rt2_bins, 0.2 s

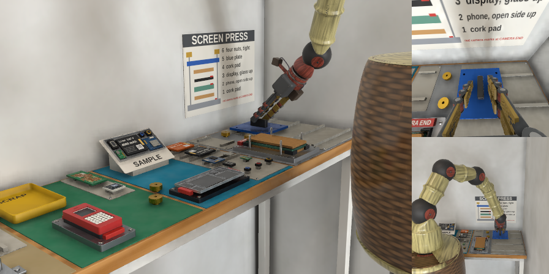R 669 -412 54, 69 -4 -72, -6 -100 0, 38. Base. Camera -94 852 366, 60 -76 -25, -79 -61 -2

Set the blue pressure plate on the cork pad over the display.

0 129 128 126 128 129 128 181 128 128 128
